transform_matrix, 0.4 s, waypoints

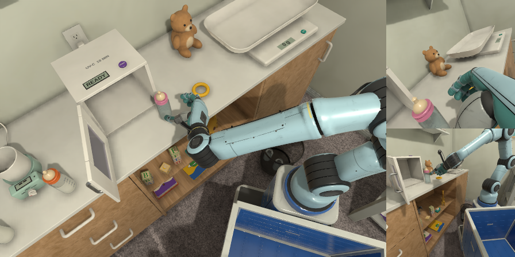R 307 549 969, 27 81 -53, 95 -31 0, 80, tips 18 7 148, 25 104 149, 5 104 149, -15 105 145, -33 108 129. Camera -146 290 1720, 45 21 -87, 29 -95 -7
matrix: 0.164 0.950 0.266 0.307 0.504 -0.312 0.805 0.549 0.848 0.002 -0.530 0.969; gripper: 0.080; thumb: 0.018 0.007 0.148; index: 0.025 0.104 0.149; middle: 0.005 0.104 0.149; ring: -0.015 0.105 0.145; little: -0.033 0.108 0.129

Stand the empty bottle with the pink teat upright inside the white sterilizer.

matrix: 0.164 0.950 0.266 0.318 0.505 -0.312 0.805 0.586 0.848 0.002 -0.530 0.947; gripper: 0.075; thumb: 0.018 0.011 0.148; index: 0.025 0.103 0.149; middle: 0.005 0.103 0.149; ring: -0.015 0.103 0.145; little: -0.033 0.106 0.130
